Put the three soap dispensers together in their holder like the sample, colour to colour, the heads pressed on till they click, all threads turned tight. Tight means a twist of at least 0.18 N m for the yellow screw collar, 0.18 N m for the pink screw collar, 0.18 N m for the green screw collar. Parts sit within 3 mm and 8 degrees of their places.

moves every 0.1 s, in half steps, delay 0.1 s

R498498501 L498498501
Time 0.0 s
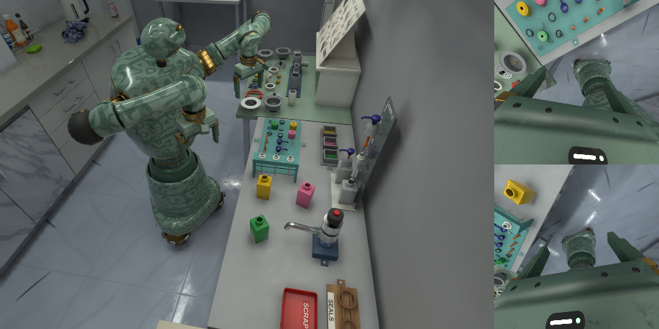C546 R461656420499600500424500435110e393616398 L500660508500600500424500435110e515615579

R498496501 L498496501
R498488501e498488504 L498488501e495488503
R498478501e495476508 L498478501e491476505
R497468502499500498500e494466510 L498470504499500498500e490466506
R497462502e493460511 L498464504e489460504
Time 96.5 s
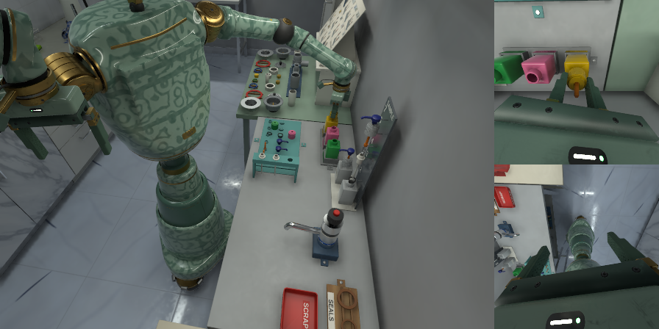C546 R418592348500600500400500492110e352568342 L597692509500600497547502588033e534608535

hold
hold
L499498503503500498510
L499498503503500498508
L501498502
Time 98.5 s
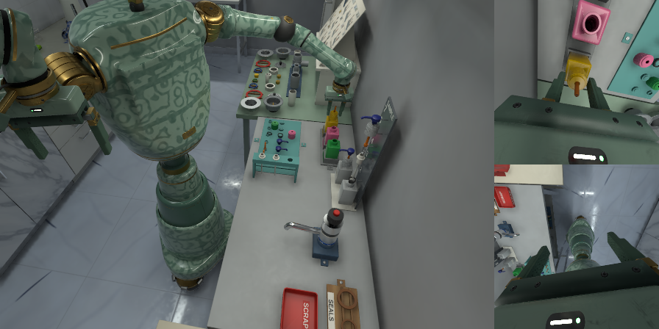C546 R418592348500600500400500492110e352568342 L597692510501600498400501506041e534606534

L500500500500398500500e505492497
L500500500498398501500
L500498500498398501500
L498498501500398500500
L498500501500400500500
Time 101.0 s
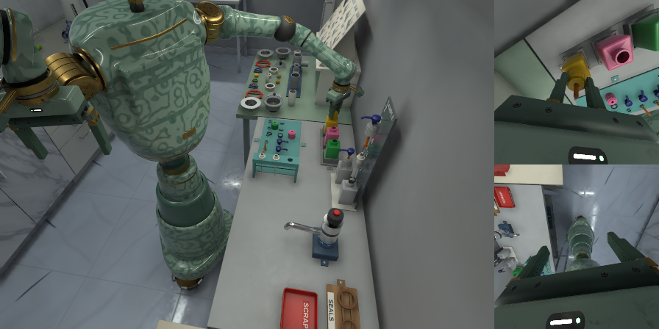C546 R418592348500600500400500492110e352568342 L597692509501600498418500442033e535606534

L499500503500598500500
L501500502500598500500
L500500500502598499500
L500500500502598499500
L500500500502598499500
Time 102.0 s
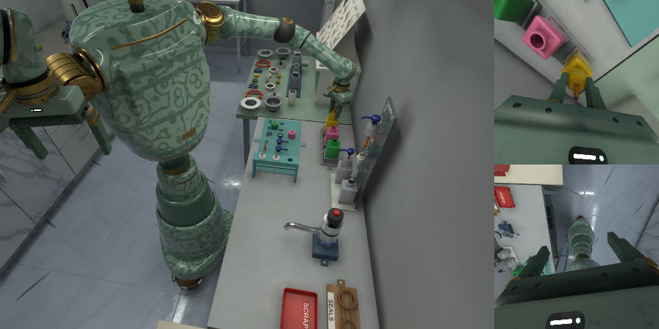C546 R418592348500600500400500492110e352569342 L597692510501600498461503592033e534607534

L499500503500598500500
L499500503501590502500
L499500503503556501500
L499500503502522499500
hold
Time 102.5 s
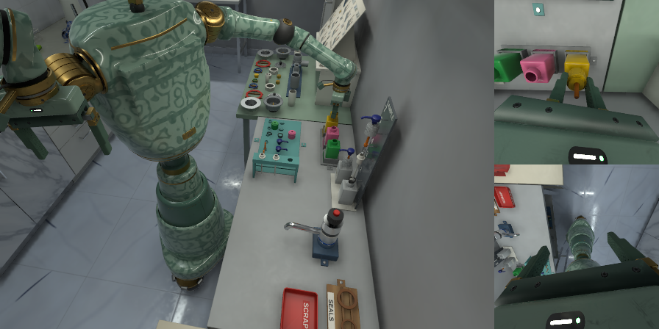C546 R418592348500600500400500492110e352569342 L597693509501600498538502593033e534609535

hold
L499500503503520501500
L499500503503532501500
L499500503502524499500
hold
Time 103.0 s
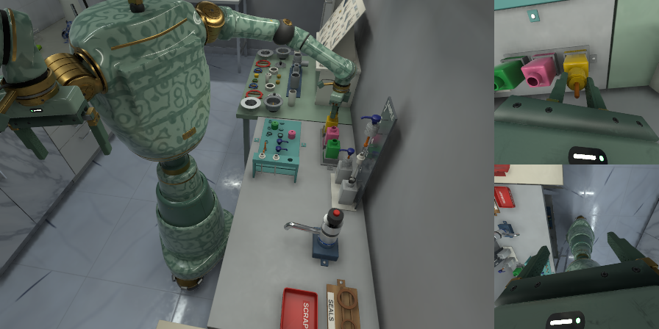C546 R418592348500600500400500492110e352569342 L597693509501600498550501587034e534609535

hold
L501498502501498502500
L503498501501492502512
L503498501502492499500
hold
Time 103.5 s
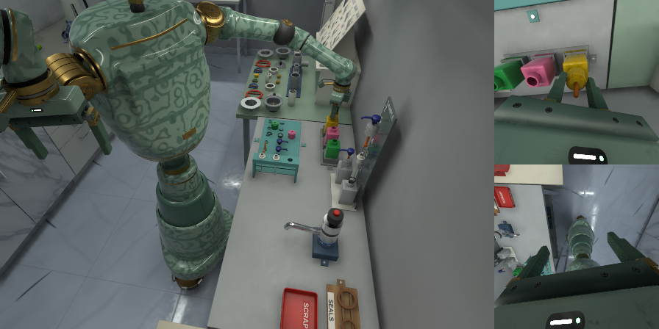C546 R418592348500600500400500492110e352569342 L597692510500600498548501588045e534609534

hold
L499500498
hold
hold
hold
L500486500
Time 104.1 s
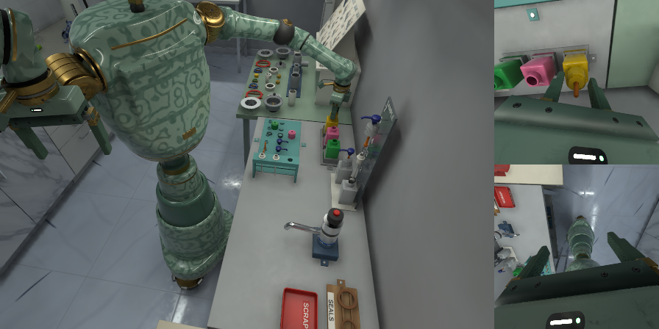C546 R418592348500600500400500492110e352569342 L597693509501600499547501588045e534609534

L500470500
L500446500e500468519
L498424501
L489412497498498501500
L477412493
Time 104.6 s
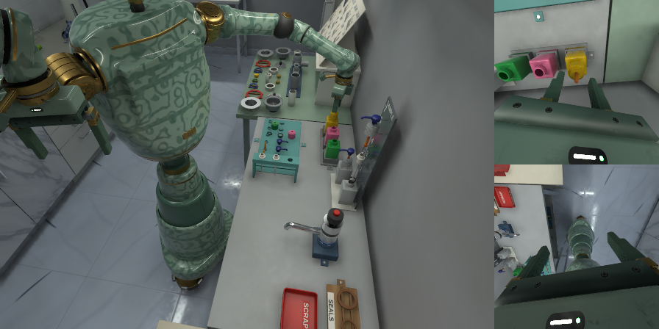C546 R418592348500600500400500492110e352568342 L597681509502600499547501588045e533603539

L450436486500496500500
L421470482501494502491
L408504478501492502500
L408530478499490503500
L412548478498486501500
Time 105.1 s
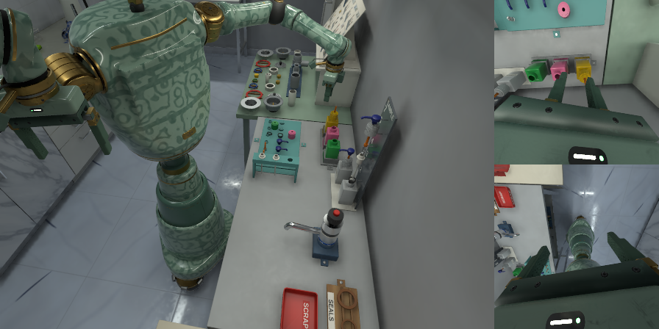C546 R418592348500600500400500492110e352568342 L581668505502600499543500590036e526594551

L415556479500484500500
L418558479501484502500
L420562480499484503500
L423566481498484501500
L426568481500486500500
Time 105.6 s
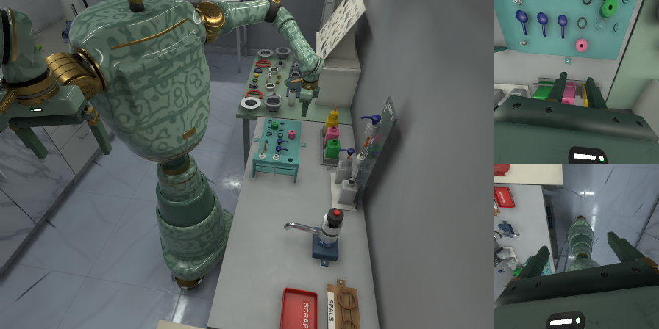C546 R418592348500600500400500492110e352568342 L558683499501600499529501596036e523595555

L430570484500488500500
L434572483498490501500
L441572487500492500500
L452566489499494498500e511532475
L470548492499496498500
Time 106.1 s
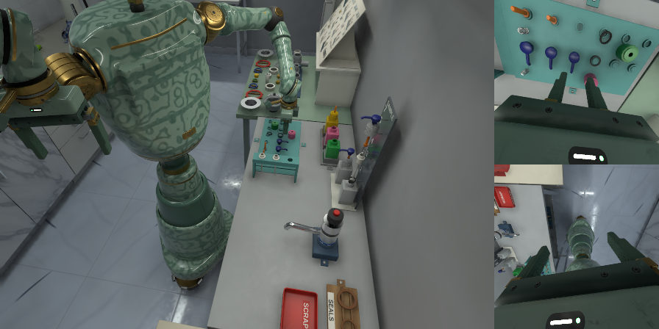C546 R418592348500600500400500492110e352568342 L539703494501600499518501598036e525604551

L486530497500498500500
L494516501
hold
hold
L499506498
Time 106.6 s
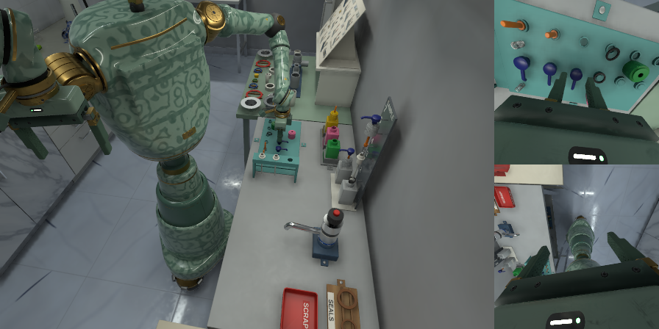C546 R418592348500600500400500492110e352568342 L535711493501600498516501599036e526607548

L499512498
L500512500
L498512501
L498518501
L500524500
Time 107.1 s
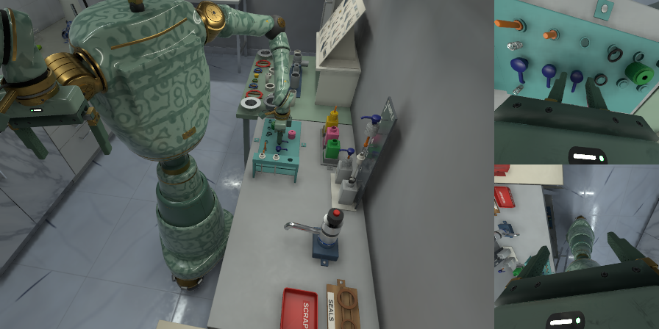C546 R418592348500600500400500492110e352568342 L535714493501600498516501599036e526609547

L500518500
L500506500
hold
L500498500500498500476
hold
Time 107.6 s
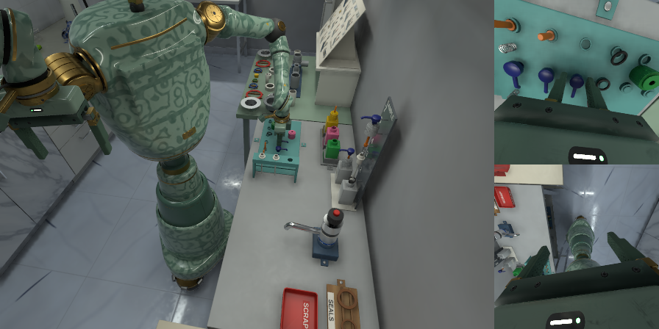C546 R418592348500600500400500492110e352568342 L535718493501600498516501599036e527611545

hold
hold
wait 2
L500494500
L500488500
L500478500500490500500
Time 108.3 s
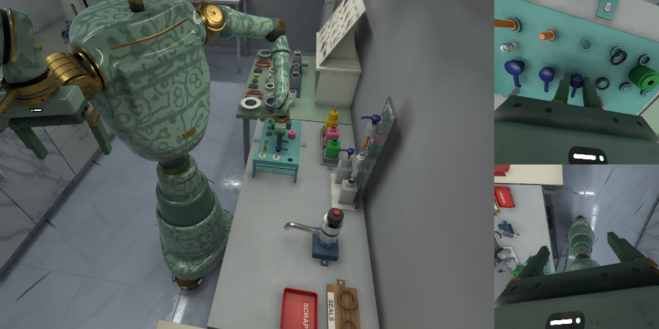C546 R418592348500600500400500492110e352568342 L535717493501600499516501599023e527611545

L501466502500474500500
L511456503498456501500
L524452504498440501500
L536452509501432502500
L544454511501432502500
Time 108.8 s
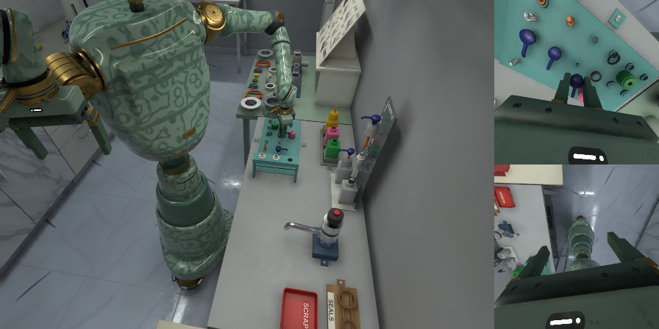C546 R418592348500600500400500492110e352568342 L539706494500600498477502597023e526605549

L548458511501432502500
L549460512501432502500
L552462513500432500500
L552464513500432500500
L552464513501430502500
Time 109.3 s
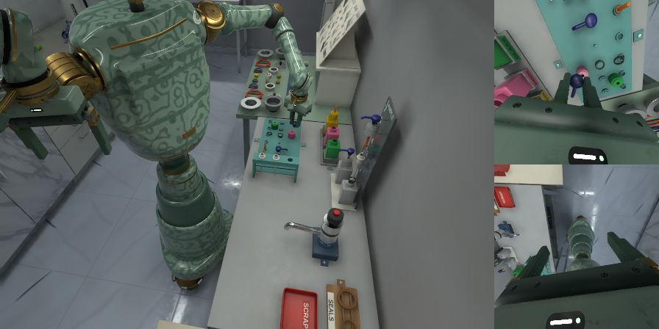C546 R418592348500600500400500492110e352568342 L553695497499600498422500562023e525600552

L555466514501430502500
L555468514503432501500
L555468514503432501500
L557468513503432501500
L557470513503432501500
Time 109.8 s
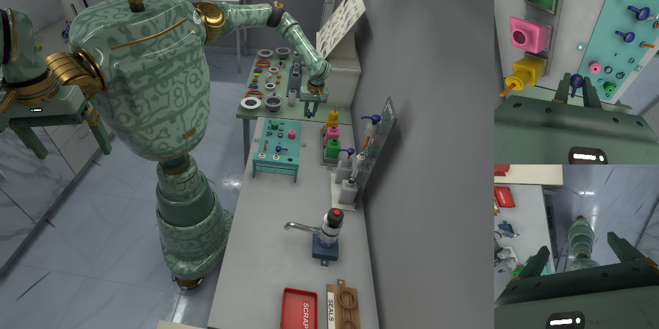C546 R418592348500600500400500492110e352568342 L568686501497600499400497500023e526598551

L557472513502432499500
L558474515502432499500
L558474515503432501500
L558474515503430501500e519498473
L556478516504432500500
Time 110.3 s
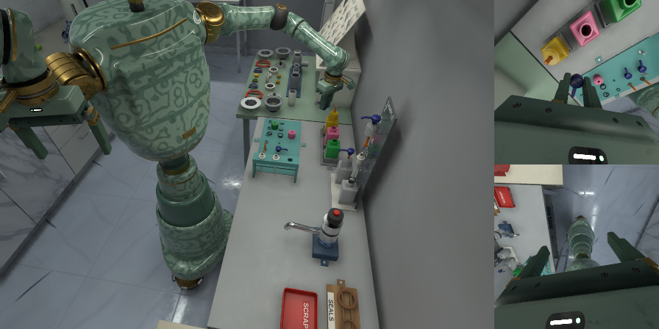C546 R418592348500600500400500492110e352568342 L584678505496600499421496438023e529599546

L555482514504432500500
L545490513504432500500
L536498509504436500500
L522504506503452501500
L508506502502468499500
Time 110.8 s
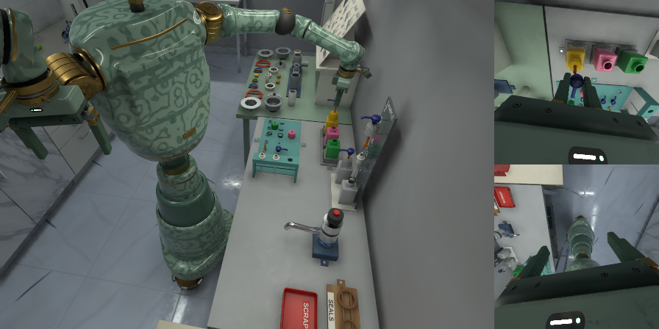C546 R418592348500600500400500492110e352568342 L596675509495600499469498405023e535600537

L501504502502484499500
hold
L500500500
hold
hold
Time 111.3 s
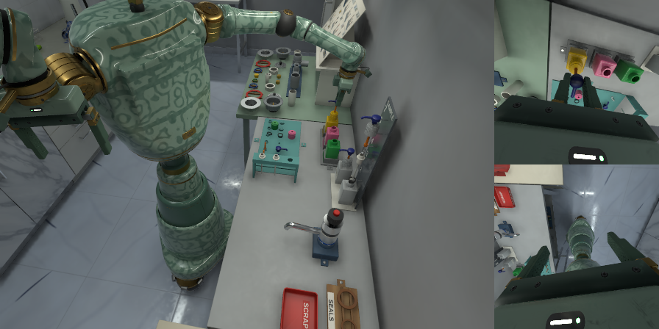C546 R418592348500600500400500492110e352568342 L597676509495600500483499401023e535601535

L499502503
L499506505
L499508503
L500508500
L500508500
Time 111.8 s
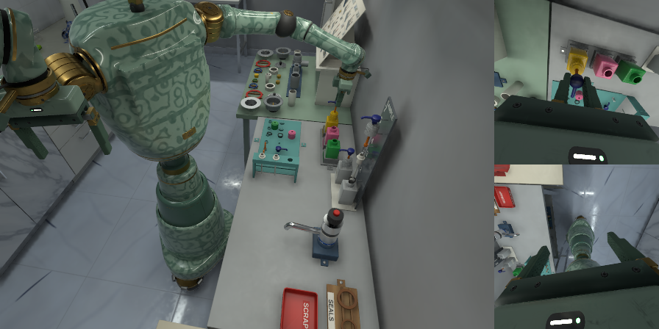C546 R418592348500600500400500492110e352568342 L597678509495600500483499401023e535602535

L498508501
hold
hold
L501508502500500500500
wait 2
L498494501
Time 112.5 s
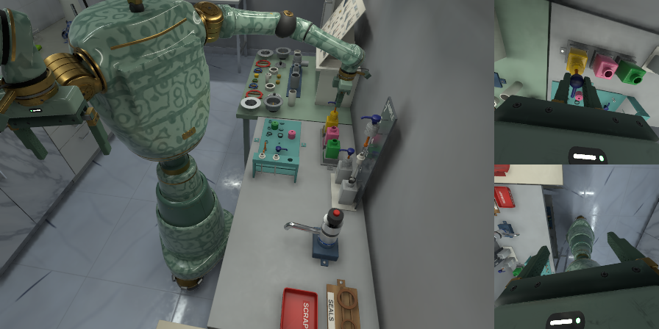C546 R418592348500600500400500492110e352568342 L597678509495600499483499401023e535602535

L498478501
L498468501
L496468500
L497478499
hold
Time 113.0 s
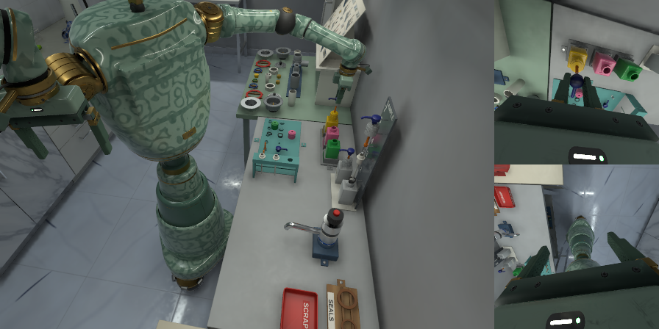C546 R418592348500600500400500492110e352568342 L597673509495600500483499401023e535599537

hold
hold
L500504500
L500512500
L500526500
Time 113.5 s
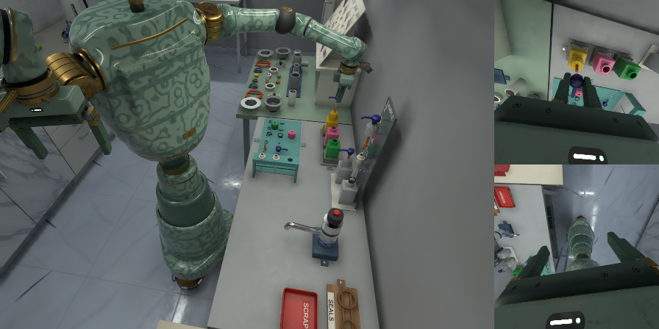C546 R418592348500600500400500492110e352568342 L597672509495600500483499401023e535599537

L498536501
L500528500
L501514502
L500504500
hold
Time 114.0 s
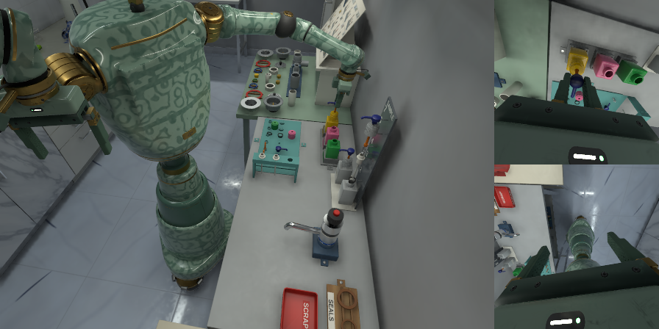C546 R418592348500600500400500492110e352568342 L597679509495600499483499401023e535602535

hold
L499510503
L499518503
L498522504
L499526505
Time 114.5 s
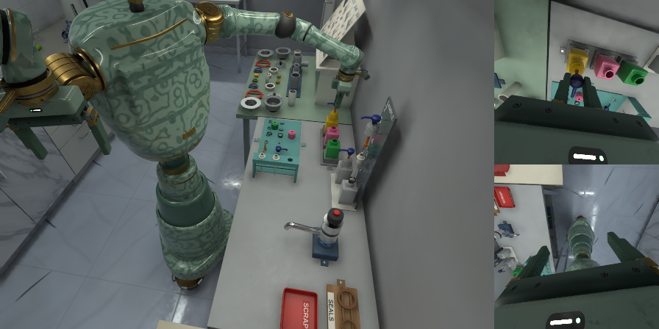C546 R418592348500600500400500492110e352568342 L597680509495600499483498401023e535603535

L499528505
L499526503
hold
L498522504
hold
